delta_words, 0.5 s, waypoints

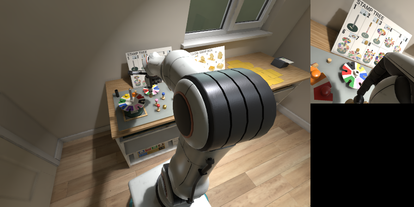R -30 516 628, -1 100 1, 0 -1 100, 7, tips 21 46 176, 23 84 178, 9 64 90, -14 60 80, -31 59 73. Camera 688, 0 72 69, 100 0 0

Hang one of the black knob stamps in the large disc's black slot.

R left 19 down 22 near 51 cw 2 tipright 1 close 7t502517495i503483494m500499500r500500500l501500500
